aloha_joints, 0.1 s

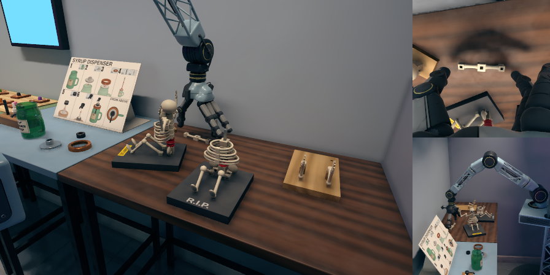R joints -21 50 -10 88 12 42 89, 789 182 55, 1 1 -100, 10 -99 -1, 138, tips 0 -82 176, 30 125 157, 0 79 178, -30 123 159. Torso joints 569. Camera 135 -423 380, 70 60 -38, 66 -75 3
[-0.362, 0.879, -0.177, 1.544, 0.213, 0.728, 1.559, 0.91, 0.000, -0.082, 0.176, 0.030, 0.125, 0.157, 0.000, 0.079, 0.178, -0.030, 0.123, 0.159, 0.569]

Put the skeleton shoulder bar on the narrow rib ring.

[-0.361, 0.884, -0.177, 1.542, 0.214, 0.725, 1.559, 0.91, 0.000, -0.082, 0.176, 0.030, 0.124, 0.157, 0.000, 0.079, 0.178, -0.030, 0.125, 0.156, 0.569]
